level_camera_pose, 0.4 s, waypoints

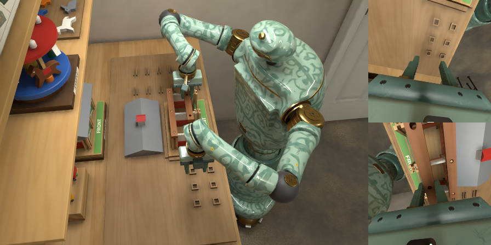R 9 993 891, -1 100 0, -99 -1 -11, 25. L 37 986 541, 0 100 -1, 99 0 12, 50. Base. Camera 1193, 0 80 60, 100 0 0
R502748473499600500401499489025 L509747385500600499599500512050 B500500500

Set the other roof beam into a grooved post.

R514755466500600499401500488015
